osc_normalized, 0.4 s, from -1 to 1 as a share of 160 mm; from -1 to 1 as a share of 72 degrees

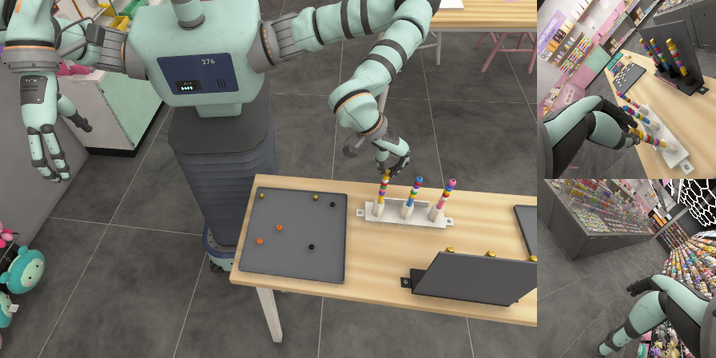R 527 -84 1250, 0 0 -100, 100 0 0, 81, tips 13 -10 103, 18 89 104, 3 90 105. L 376 451 989, 0 0 -100, -11 -99 0, 7, tips 12 -28 106, 21 -48 107, 5 -48 106. Base. Camera 866 248 1592, -62 -9 -78, -3 100 -9

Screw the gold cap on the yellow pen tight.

[0.002, 0.001, -0.001, 0.000, 0.000, 0.000, -1.00, 0.000, 0.000, 0.000, 0.000, 0.000, 0.000, 0.000, 0.000, 0.000, -0.008, 0.001, 0.001, -0.001, -0.001, -0.430, 1.00, 0.012, -0.083, -0.028, -0.007, 0.024, -0.011, 0.000, 0.043, -0.014, 0.000, 0.000, 0.000]
